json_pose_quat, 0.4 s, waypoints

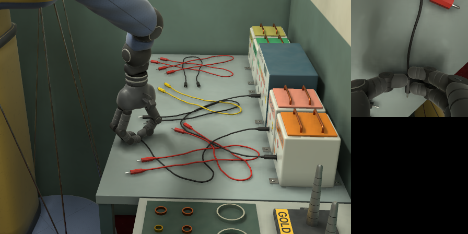R 433 -418 2, -4 5 -100, -82 -58 0, 1, tips 0 -14 157, 15 6 159, -15 11 159. Base. Camera 604 -1704 682, -4 90 -43, 100 5 0
{"arm": {"position": [0.433, -0.418, 0.002], "rotation": [0.013, -0.887, 0.460, 0.030], "gripper": 0.001, "thumb": [0.000, -0.014, 0.157], "index": [0.015, 0.006, 0.159], "middle": [-0.015, 0.011, 0.159]}, "base": [0.000, 0.000, 0.000]}

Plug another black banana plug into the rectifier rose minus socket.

{"arm": {"position": [0.434, -0.418, 0.019], "rotation": [0.014, -0.885, 0.464, 0.031], "gripper": 0.000, "thumb": [0.000, 0.007, 0.144], "index": [0.015, -0.012, 0.148], "middle": [-0.015, -0.007, 0.148]}}
